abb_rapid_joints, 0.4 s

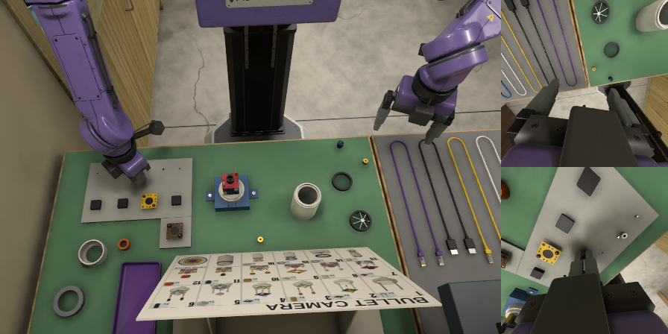R joints 138 18 -5 113 -18 -28 60, 441 -331 24, 0 -1 -100, -71 -70 0, 8. L joints 145 52 35 119 -42 -84 48, 440 252 174, 0 0 -100, -39 -92 0, 94. Torso joints 766. Base. Camera 833 -86 796, -46 3 -89, 6 100 0
T_ROB_R: MoveAbsJ [137.9,17.7,-4.7,113.2,-17.8,-28.5,59.9], vmax, fine, tool0;
T_ROB_R: g_MoveTo 7.8;
T_ROB_L: MoveAbsJ [144.6,52.3,34.8,118.5,-41.9,-83.6,48.1], vmax, fine, tool0;
T_ROB_L: g_MoveTo 94.0;
Set_torso [766.2];
Set_base [0.0,0.0,0.0];

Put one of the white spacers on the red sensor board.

T_ROB_R: MoveAbsJ [143.5,13.7,-0.7,115.3,-14.4,-33.8,65.3], vmax, fine, tool0;
T_ROB_R: g_MoveTo 5.2;
T_ROB_L: MoveAbsJ [144.6,52.3,34.8,118.4,-41.8,-83.8,48.0], vmax, fine, tool0;
Set_base [-0.1,0.0,0.0];
